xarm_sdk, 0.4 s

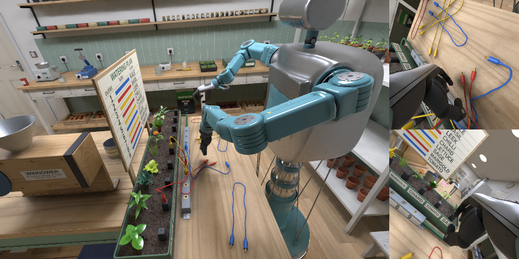R 444 -332 175, 36 0 -93, 93 0 36, 12, tips 17 28 106, 18 66 108, 6 44 74. L 452 42 72, 26 49 -83, -5 87 50, 24, tips 16 -20 107, 16 -74 108, 6 -43 74. Base. Camera 479 717 652, 1 -84 -54, -100 3 -7
right.set_servo_cartesian([444.3, -331.7, 175.2, 158.9, 0.2, 90.1])
right.set_gripper_position(107)
right.move_thumb(17.4, 27.6, 106.5)
right.move_index(17.7, 65.8, 108.0)
right.move_middle(6.2, 43.6, 74.2)
left.set_servo_cartesian([452.0, 41.8, 71.7, 149.0, 14.3, 175.0])
left.set_gripper_position(210)
left.move_thumb(16.4, -19.8, 107.0)
left.move_index(16.4, -73.6, 107.9)
left.move_middle(6.1, -43.4, 74.0)
base.move(0.0, 0.0, 0.0)

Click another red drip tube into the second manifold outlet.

right.set_servo_cartesian([444.4, -331.6, 175.3, 158.9, 0.2, 90.1])
right.set_gripper_position(110)
right.move_thumb(17.0, 26.8, 107.0)
right.move_index(17.6, 66.0, 108.1)
right.move_middle(6.2, 43.6, 74.3)
left.set_servo_cartesian([449.0, 35.6, 57.1, 162.2, 10.4, 202.9])
left.set_gripper_position(139)
left.move_thumb(16.0, -22.6, 105.8)
left.move_index(17.0, -67.0, 106.9)
left.move_middle(6.1, -43.5, 74.1)
base.move(0.1, 0.0, 0.0)
